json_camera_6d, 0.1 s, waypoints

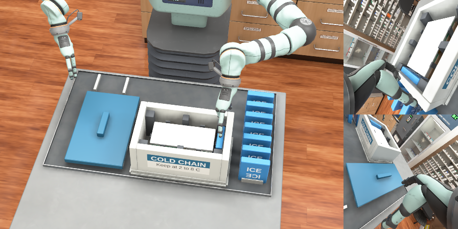R -342 -167 1944, 0 65 76, 29 73 -62, 81, tips 13 -16 101, 17 93 103, 3 95 103. L 171 9 1823, 20 63 75, 38 -76 54, 64, tips 13 5 105, 16 -29 61, 3 -114 98. Base. Camera 1579, 0 -65 -76
{"right": {"position": [-0.342, -0.167, 1.944], "rotation": [0.958, -0.217, 0.189, 0.288, 0.732, -0.617], "gripper": 0.081, "thumb": [0.013, -0.016, 0.101], "index": [0.017, 0.093, 0.103], "middle": [0.003, 0.095, 0.103]}, "left": {"position": [0.171, 0.009, 1.823], "rotation": [-0.906, -0.176, 0.386, 0.376, -0.755, 0.537], "gripper": 0.064, "thumb": [0.013, 0.005, 0.105], "index": [0.016, -0.029, 0.061], "middle": [0.003, -0.114, 0.098]}, "base": [0.000, 0.000, 0.000]}

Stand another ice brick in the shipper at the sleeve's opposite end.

{"right": {"position": [-0.341, -0.167, 1.943], "rotation": [0.960, -0.210, 0.186, 0.280, 0.735, -0.618], "gripper": 0.081, "thumb": [0.013, -0.016, 0.101], "index": [0.017, 0.094, 0.101], "middle": [0.004, 0.095, 0.103]}, "left": {"position": [0.196, -0.009, 1.839], "rotation": [-0.797, -0.327, 0.508, 0.574, -0.672, 0.468], "gripper": 0.064, "thumb": [0.012, 0.005, 0.105], "index": [0.016, -0.029, 0.062], "middle": [0.003, -0.113, 0.098]}, "base": [0.000, 0.000, 0.000]}
